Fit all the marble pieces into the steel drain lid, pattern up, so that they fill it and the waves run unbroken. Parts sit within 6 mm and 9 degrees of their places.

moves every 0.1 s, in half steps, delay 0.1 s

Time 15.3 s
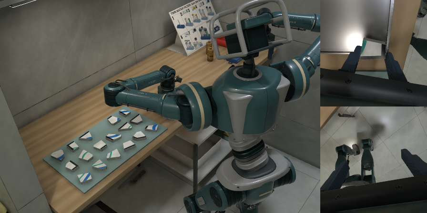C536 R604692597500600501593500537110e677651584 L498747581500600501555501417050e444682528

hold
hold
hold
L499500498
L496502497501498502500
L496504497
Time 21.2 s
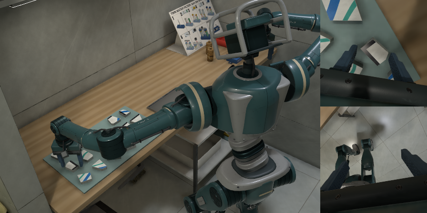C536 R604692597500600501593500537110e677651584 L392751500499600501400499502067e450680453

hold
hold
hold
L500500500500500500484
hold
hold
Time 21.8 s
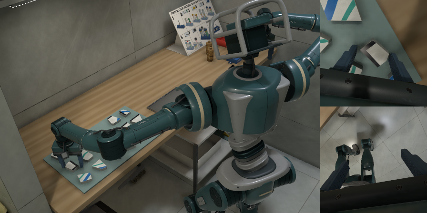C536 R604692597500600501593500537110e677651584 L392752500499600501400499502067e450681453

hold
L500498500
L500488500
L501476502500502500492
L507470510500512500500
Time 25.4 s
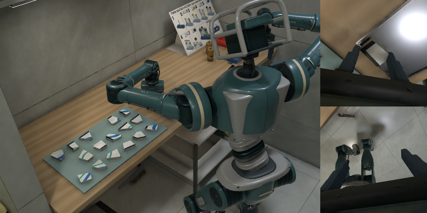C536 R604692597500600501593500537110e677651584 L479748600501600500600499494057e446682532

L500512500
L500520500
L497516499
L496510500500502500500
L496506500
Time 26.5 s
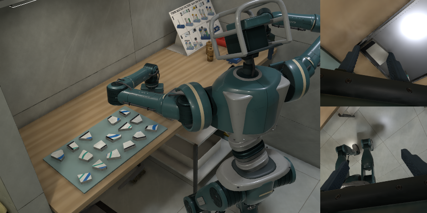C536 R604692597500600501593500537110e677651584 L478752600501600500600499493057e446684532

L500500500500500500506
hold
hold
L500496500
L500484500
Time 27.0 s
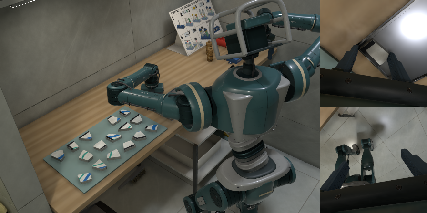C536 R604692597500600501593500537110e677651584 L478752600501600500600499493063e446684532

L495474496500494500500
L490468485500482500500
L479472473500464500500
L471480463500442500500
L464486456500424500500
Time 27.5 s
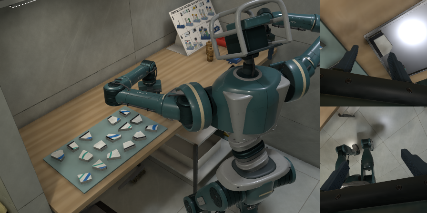C536 R604692597500600501593500537110e677651584 L475745595501600501599499513063e444681528

L464492454500412500500
L464496456500406500500e483494448
L466500455498406501500e485490451
L466500455498408501500
L464500454500408500500
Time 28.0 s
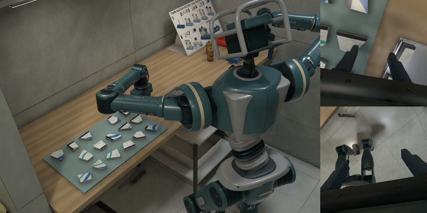C536 R604692597500600501593500537110e677651584 L465744583500600501555499584063e439680513

L464500454500406500500
L464502456499406498500
L464502456500406500500
L464504456500406500500
L464508456500412500500
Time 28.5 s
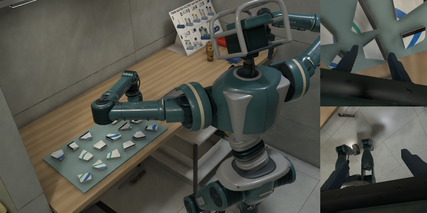C536 R604692597500600500593500537110e677651584 L455744570500600501469499595063e437681498

L464512456500418500500
L469514460500432500500
L476514468500454500500
L485510481498476501500
L493504492
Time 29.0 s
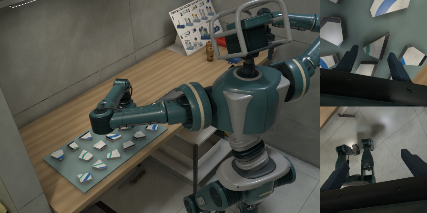C536 R604692597500600501593500537110e677651584 L446747560500600501419499559063e438682485

hold
hold
hold
L501510502502500499497
L501518502
L500520500
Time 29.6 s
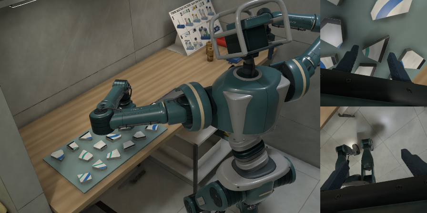C536 R604692597500600501593500537110e677651584 L446748560500600501418499558062e438682485

L500516500
L500508500
hold
hold
L500500500499500498483
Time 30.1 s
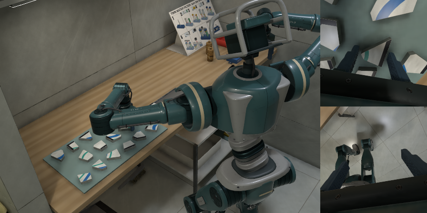C536 R604692597500600501593500537110e677651584 L446752560500600502418499558060e438682485

hold
hold
hold
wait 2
L500494500500500500493
L500482500500500500504
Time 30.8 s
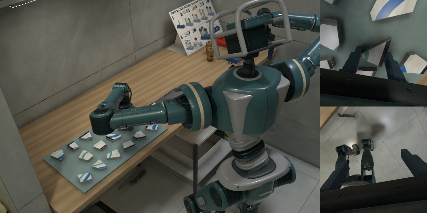C536 R604692597500600501593500537110e677651584 L446752560501600501418500558048e438682485

L506472503501506502500
L516468509501516502500
L529472516500536500500e497490520
L543482525499558498500e495492532
L551490527498576501500e495494541
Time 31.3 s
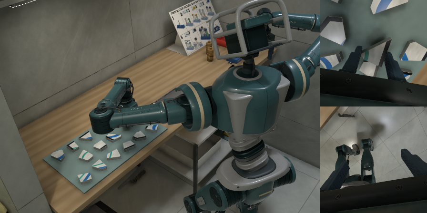C536 R604692597500600501593500537110e677650584 L450745562500600501428499569048e438681487

L554494528498586501500
L555494529500590500500
L556498529502590499500
L554500528502592499500
L554500528500592500500
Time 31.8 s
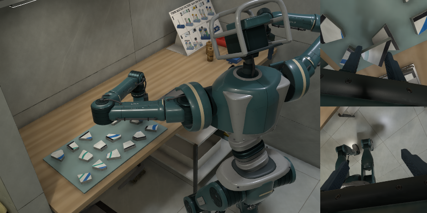C536 R604692597500600501593500537110e677651584 L465743569500600501500499600048e437680499

L554500528500590500500e505492554
L555500529500592500500
L555498529500592500500
L554500528500590500500
L554500528500590500500
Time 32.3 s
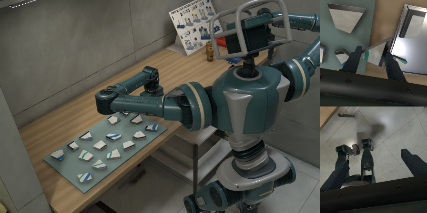C536 R604692597500600501593500537110e677651584 L478743576500600501572499570048e439680513

L554500528499592498500
L554500528499592498500e518496554
L554504528502592499500e522494554
L552506529502588499500
L554510528500582500500
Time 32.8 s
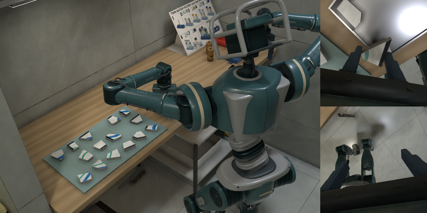C536 R604692597500600501593500537110e677651584 L495744584501600500598499481048e444680528

L547514524500564500500
L536514519500544500500
L520510512500524500500
hold
L502500499
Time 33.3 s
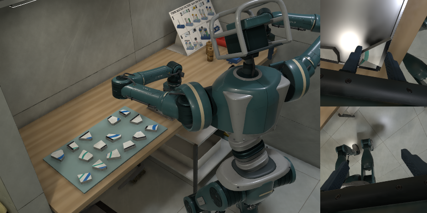C536 R604692597500600501593500537110e677651584 L506747590500600500575500434048e451682539

hold
hold
L500502500
L500506500
L500514500
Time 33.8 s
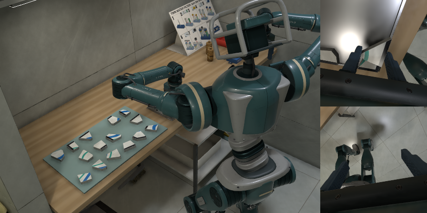C536 R604692597500600501593500537110e677651584 L506748590501600500575500433048e451682540

L500520500
L501518497
L501510497
L501506497
L499504498
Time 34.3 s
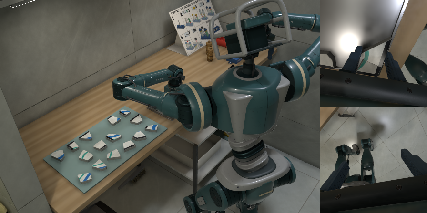C536 R604692597500600501593500537110e677651584 L506751590501600500575500433048e451684540

hold
L500500500
hold
hold
L500500500500500500517
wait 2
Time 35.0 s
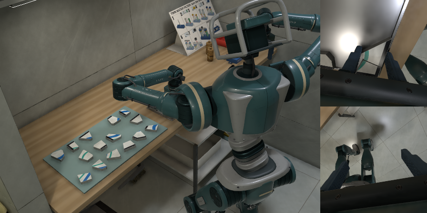C536 R604692597500600501593500537110e677651584 L506752590501600500575500433049e451684540

hold
L500494500
L500484500
L495476496500506500500
L488470486500516500500
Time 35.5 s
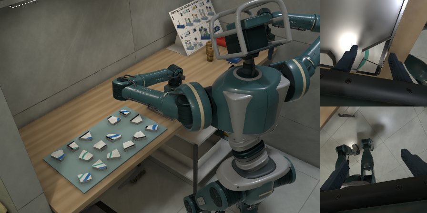C536 R604692597500600501593500537110e677651584 L506750590501600500575500433065e451683539

L473472471500522500500
L454480452500524500500
L438488436500524500500
L426494422500524500500
L417496415500526500500
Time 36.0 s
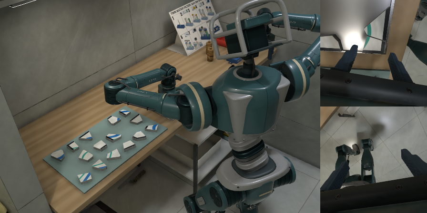C536 R604692597500600500593500537110e677651584 L496744579500600501560500420065e443680526

L416498412498526501500
L416502412498526501500
L417506413498526501500
L422508419498524501500
L431512428500524500500
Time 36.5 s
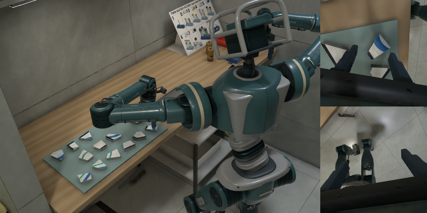C536 R604692597500600500593500537110e677651584 L473744556500600501539501408065e437681489

L448514446500526500500
L467514464498524501500
L481510481498518501500
hold
hold
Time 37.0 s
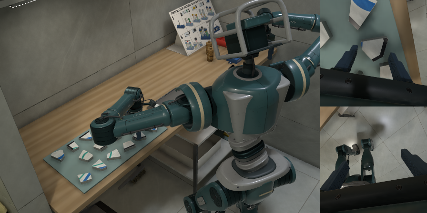C536 R604692597500600501593500537110e677651584 L461747543500600501519501402065e441681470

hold
L502498499500490500503
L504496500500476500500
L504498500500460500500
L504498500500446500500
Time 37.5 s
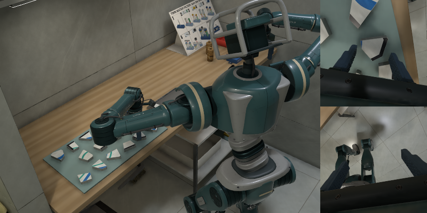C536 R604692597500600501593500537110e677651584 L460747542500600501526501403068e441681470

L504500500500440500500
L506500499500440500500
L506502499500440500500
L504502500500442500500
L504502500500454500500
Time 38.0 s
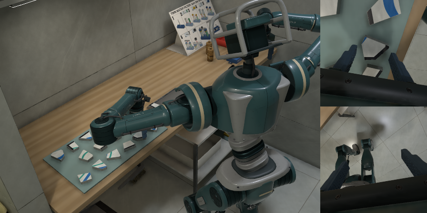C536 R604692597500600501593500537110e677651584 L462747542500600500573501431068e441681470

L504502500500472500500
L502502499500486500500
hold
L500500500
hold
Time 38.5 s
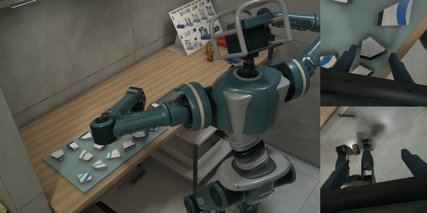C536 R604692597500600501593500537110e677651584 L463748542500600500587500451068e441681470

L500502500
L502510499
L504518500502498499500
L503518501
L500516500
hold
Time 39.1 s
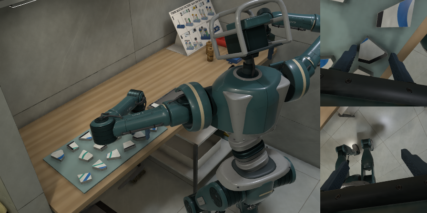C536 R604692597500600501593500537110e677651584 L463751542500600501588500452068e441681471

hold
L500500500
hold
L500500500500500500484
hold
hold
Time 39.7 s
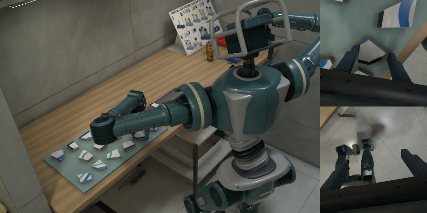C536 R604692597500600501593500537110e677651584 L463752542500600501588500452058e441681471

hold
L500498500
L500488500500500500493
L501476502500498500500
L506470511500490500500
L513470525500476500500
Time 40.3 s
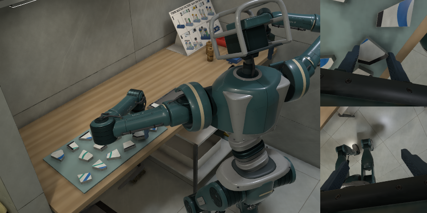C536 R604692597500600501593500537110e677651584 L463749542500600501588500453057e441681470

L526478547498454501500
L536486571500434500500
L547492591500418500500
L554494603501408502500e493506634
L556498608501404502500e505504634
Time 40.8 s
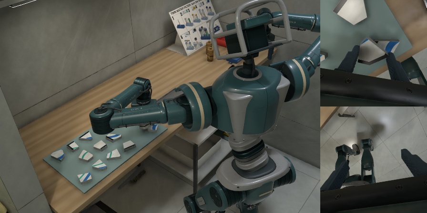C536 R604692597500600501593500537110e677651584 L471744557500600500600500501057e437682490

L556500608502404499500e518502629
L557500605502406499500e529506621
L555498606501404502500e541510617
L556500608501404502500e549508612
L556502608503404501500e555504602
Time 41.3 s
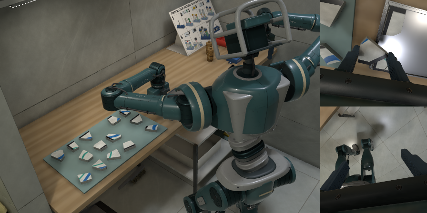C536 R604691597500600501593500537110e677650584 L487743587500600499560500580057e443684526

L556500608503404501500
L556498608502404499500
L556502608502404499500
L555506605503406501500
L549510594501414502500
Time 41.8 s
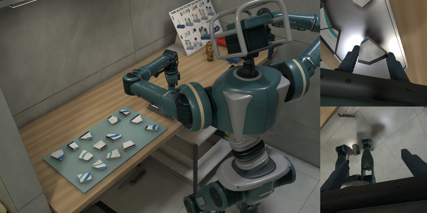C536 R604692597500600501593500537110e677651584 L504744617501600499474501596057e463686553

L540512578501424502500
L528514555503444501500
L514514534503466501500
L503510514502484499500
hold
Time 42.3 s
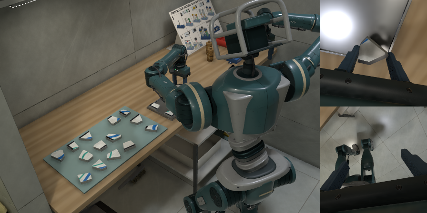C536 R604692597500600501593500537110e677651584 L514747635501600499423501564057e484687566

hold
L498498501
hold
hold
L498500501
L496500502
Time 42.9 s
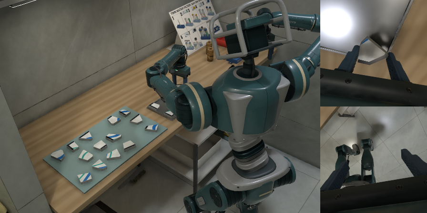C536 R604692597500600501593500537110e677651584 L514748636502600500422501562057e484688566

L497498504
L497498504499498503500
hold
L500500500500500500500
hold
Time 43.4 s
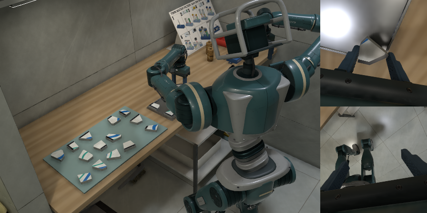C536 R604692597500600501593500537110e677651584 L514747637501600499421501562057e485688567

hold
L502500499
L502502499
L501504497
L499506498
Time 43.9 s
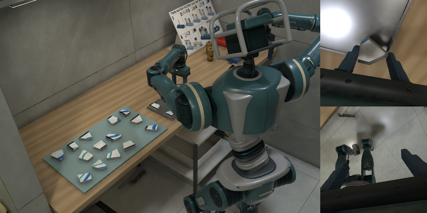C536 R604692597500600501593500537110e677651584 L514748636501600500421501562057e485688567

L500512500
L500518500
L499518503
L500512504
L502506504
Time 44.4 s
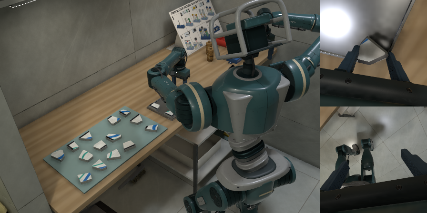C536 R604692597500600501593500537110e677651584 L514752637501600499421501562057e486689567

L501504502
hold
hold
L499500498500500500510
L499500498500500500506
L500500500
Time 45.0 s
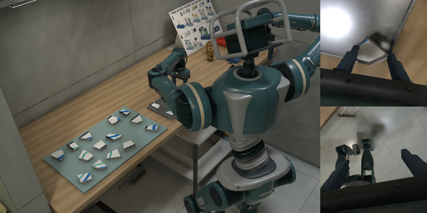C536 R604692597500600501593500537110e677651584 L514752637501600500421501562065e486690567

hold
L500494500
L500484500
L497476495500502500500
L491470484500506500500
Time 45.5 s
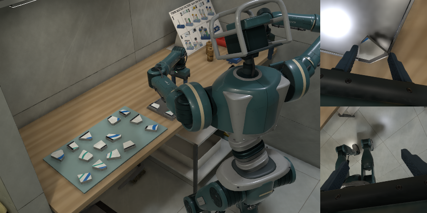C536 R604692597500600501593500537110e677651584 L514750637501600500422501562063e486689567

L479472466500508500500
L467478443500510500500
L453486418500510500500
L441492400500510500500
L435498389499510498500
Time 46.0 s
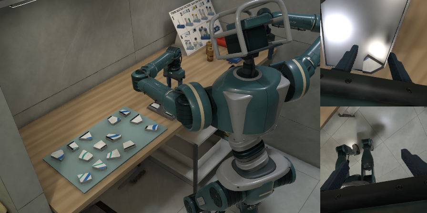C536 R604692597500600500593500537110e677651584 L505744622500600501427500569063e469686558

L435500385497510499500
L436502387497510499500
L436502387498510501500
L435500385498510501500
L436500387497510499500
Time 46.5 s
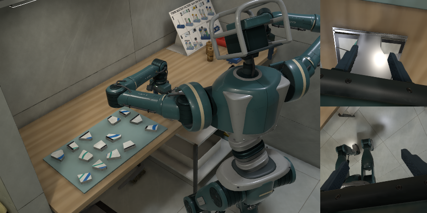C536 R604692597500600500593500537110e677651584 L487744591500600501434499575063e446686531

L434500388497510499500e463484372
L434502386499510498500
L435502385500510500500
L436500387498510501500
L435500389498510501500
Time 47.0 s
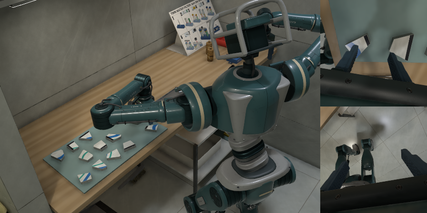C536 R604692597500600500593500537110e677651584 L468744559500600502442499581063e437683494

L436506387497510499500
L441510395497510499500
L450510411500510500500
L461512432500510500500
L474514457498508501500
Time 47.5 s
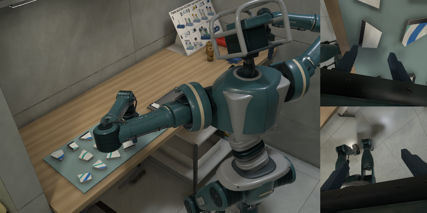C536 R604692597500600500593500537110e677651584 L452746532500600501450499587063e446678459

L486512478498506501500
L495504491
hold
L500500500
hold
L501504502500500500491
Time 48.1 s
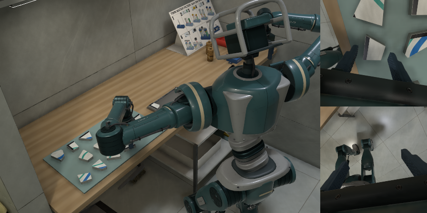C536 R604692597500600501593500537110e677651584 L450747528500600501453499588063e450677453

L503508501500498500500
L503512501
L503514501
L500514500
L500512500
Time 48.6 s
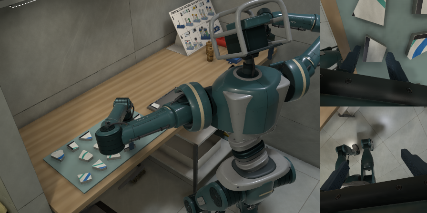C536 R604692597500600501593500537110e677651584 L450750528500600501452499588054e449677454

L500508500
hold
hold
hold
L500500500500500500483
hold
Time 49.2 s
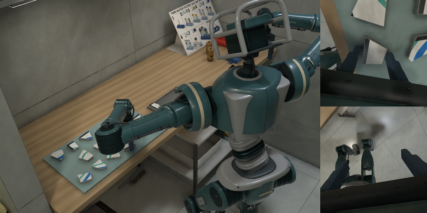C536 R604692597500600501593500537110e677651584 L450752528500600501452499588054e449677455

hold
hold
L500494500e501508497
L500482500500500500493
L503472505500506500500
